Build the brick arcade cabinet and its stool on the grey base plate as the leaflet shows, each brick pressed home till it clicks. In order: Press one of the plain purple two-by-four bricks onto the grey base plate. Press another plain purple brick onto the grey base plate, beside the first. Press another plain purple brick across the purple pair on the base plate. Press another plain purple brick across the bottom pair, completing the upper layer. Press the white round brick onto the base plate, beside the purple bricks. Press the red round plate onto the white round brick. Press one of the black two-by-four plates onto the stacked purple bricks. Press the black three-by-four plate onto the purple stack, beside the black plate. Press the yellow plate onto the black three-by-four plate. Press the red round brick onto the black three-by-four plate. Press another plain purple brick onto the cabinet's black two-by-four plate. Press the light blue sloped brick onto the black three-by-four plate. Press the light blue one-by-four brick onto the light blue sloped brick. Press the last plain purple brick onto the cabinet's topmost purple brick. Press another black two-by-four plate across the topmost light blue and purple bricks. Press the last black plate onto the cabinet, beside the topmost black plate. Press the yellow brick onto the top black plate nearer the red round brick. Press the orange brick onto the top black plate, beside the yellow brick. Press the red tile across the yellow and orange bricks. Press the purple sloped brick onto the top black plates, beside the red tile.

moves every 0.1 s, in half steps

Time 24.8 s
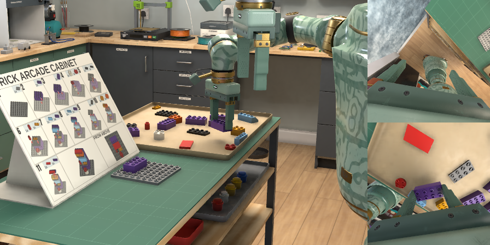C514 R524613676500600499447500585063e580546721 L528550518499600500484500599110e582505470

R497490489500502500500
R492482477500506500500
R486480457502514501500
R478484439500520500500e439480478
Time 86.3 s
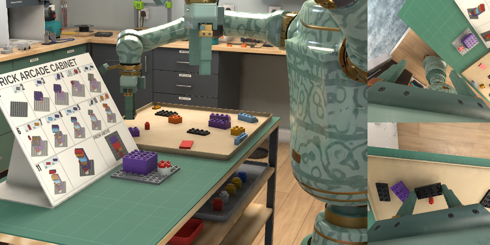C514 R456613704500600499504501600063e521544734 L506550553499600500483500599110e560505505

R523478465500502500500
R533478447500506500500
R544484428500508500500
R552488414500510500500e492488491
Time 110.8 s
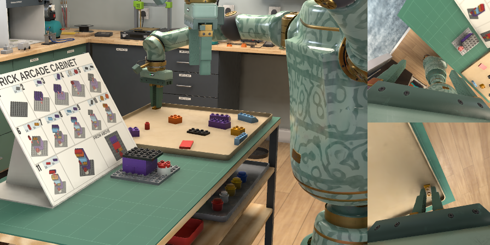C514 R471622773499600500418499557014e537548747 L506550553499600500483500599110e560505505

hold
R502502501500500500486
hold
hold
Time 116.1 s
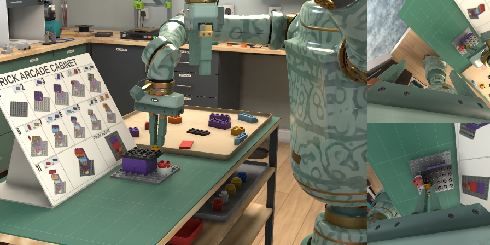C514 R481606605495600502408495538009e499542675 L506550553499600500483500599110e560506505

R503508502
R503508502499500497500
R502506501
R500504500500500500500
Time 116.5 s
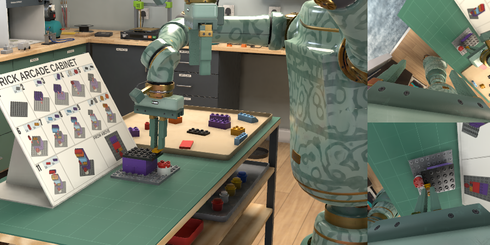C514 R482608606497600501408496538009e499543675 L506550553499600500483500599110e560506505

R500504500
hold
hold
R502506501
R502510501
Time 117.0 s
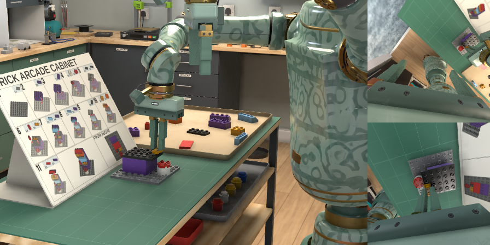C514 R482609606496600501408496538009e499544675 L506550553499600500483500599110e560506505

R500512500
R500512500
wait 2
R500508500
R502502501
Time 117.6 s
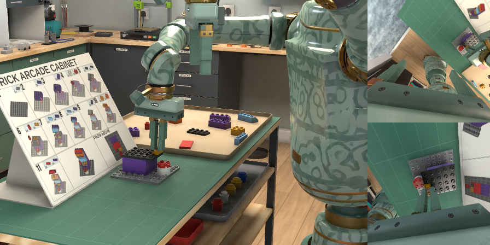C514 R482609606496600501408496538009e499544675 L506550553499600500483500599110e560506505

hold
hold
hold
R500502500498500499514
hold
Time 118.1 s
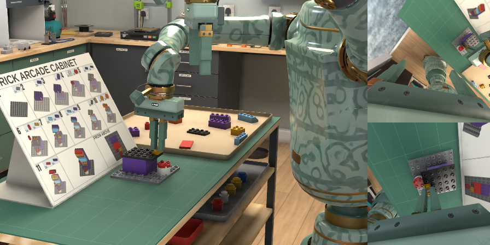C514 R482609606496600501408496538021e499544675 L506550553499600500483500599110e560506505

hold
hold
R502492501
R501480503
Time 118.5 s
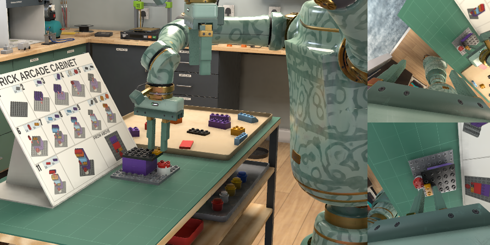C514 R482609606496600500408497538023e499544676 L506550553499600500483500599110e560506505

R503472515500498500500
R508470539500496500500
R512476567500494500507
R513486590501494498500
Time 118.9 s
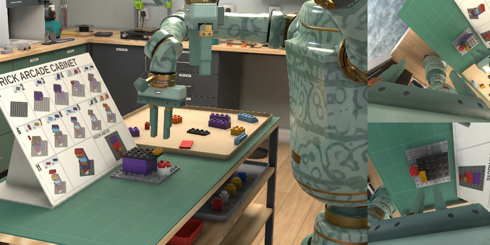C514 R483603616496600500406496535030e499540684 L506550552499600500483500599110e560506505

R515494603501492498500
R514498607501490498500
R510500607501490498500
R505506607502492497500
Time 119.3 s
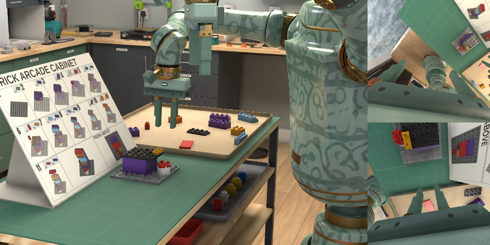C514 R485603638497600500404497528030e504539706 L506550553499600500483500599110e560506505

R501510607502492497500
R496512606501490498500
R492510606501490498500
R486510605501492498500
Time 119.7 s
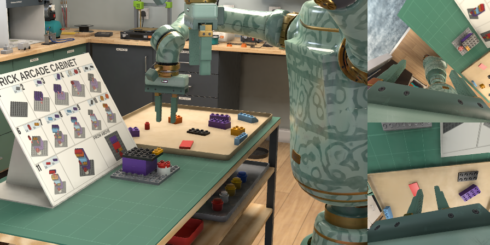C514 R484605661498600500402498522030e513539724 L506550553499600500483500599110e560506505

R480510604501492498500
R473512602501492498500
R468510599501490498500
R464510599503490499500
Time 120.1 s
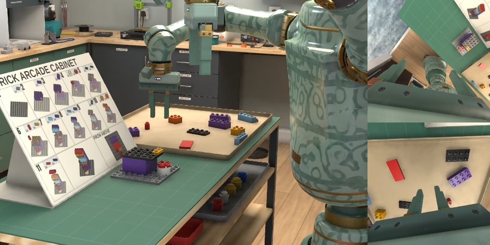C514 R478608683499600499401499515030e523540737 L506550553499600500483500599110e560506505

R462512594503492499500
R465514584500494500500
R469514570500494500500
R475516555502494501500
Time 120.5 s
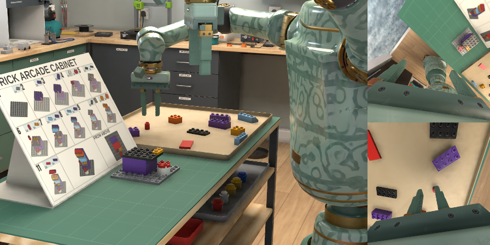C514 R471611699500600499401500510030e529542741 L506550553499600500483500599110e560506505

R483518538
R489518524
R494512510500500500500
hold
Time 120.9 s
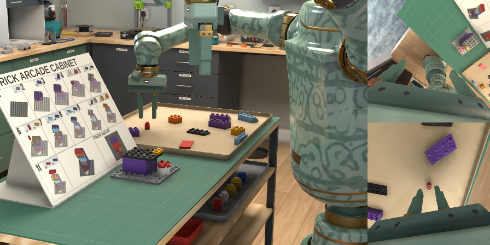C514 R469614704500600500400500509030e529543741 L506550553499600500483500599110e560506505

hold
R503500499
R502500501
hold
R500500500
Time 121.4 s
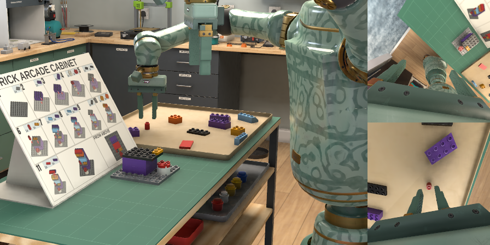C514 R469615704500600500400500509030e529543741 L506550553499600500483500599110e560506505

R500508500
R498516499
R498522499497500501500
R500524500
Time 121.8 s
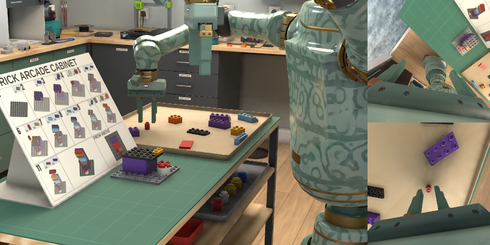C514 R468618704500600499400500509030e528544741 L506550553499600500483500599110e560506505

R502520501
R503516499e494496494
R500508500e494494494
R500502500e500500500
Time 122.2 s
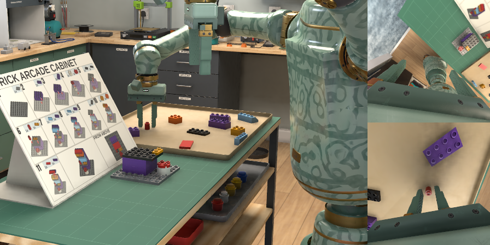C514 R468621704500600499400500509030e528544740 L506550553499600500483500599110e560505505

hold
R500500500
hold
R501498498500500500471
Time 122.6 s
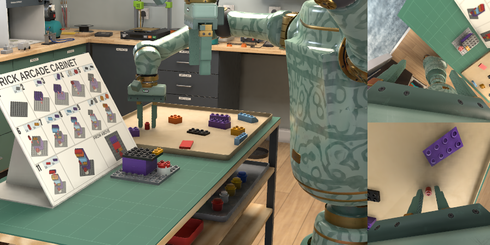C514 R468622704499600499400500509027e528545740 L506550553499600500483500599110e560505505

hold
R500500500
hold
R502498501
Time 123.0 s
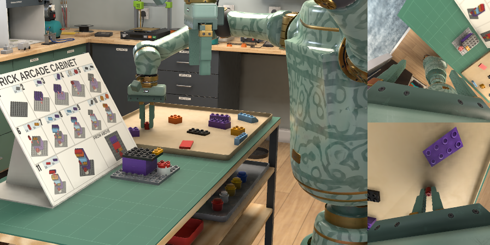C514 R468622704500600499400500509015e528545740 L506550553499600500483500599110e560505505

R502488501
R502478501
R500462500
R502454501
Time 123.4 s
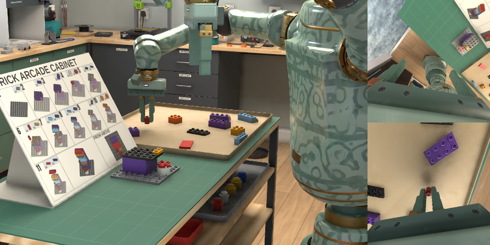C514 R468616704499600499400499509015e528544741 L506550553499600500483500599110e560505505

R502468501
hold
R500498500
hold
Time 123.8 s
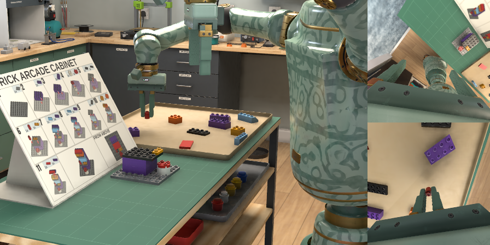C514 R468613704500600499400500509015e529542741 L506550553499600500483500599110e560505505

R501496498
R505490491502498501500
R509482480500494500500
R518476460500486500500
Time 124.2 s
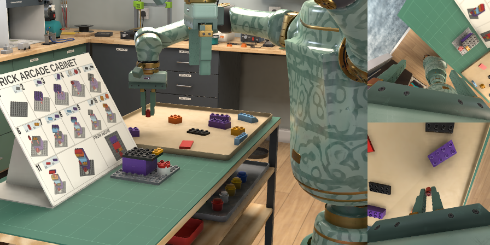C514 R470611701499600499400500506015e529541741 L506550553499600500483500599110e560505505

R527476442500480500500
R534478420500472500500
R539482405498466499500
R539486396498462499500
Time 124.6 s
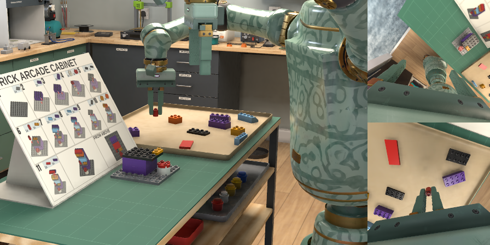C514 R477606683499600499401499484015e525539738 L506550553499600500483500599110e560505505

R536486394500462500500
R530486392500462500500
R525486392498462499500
R520488389498462499500e450482427
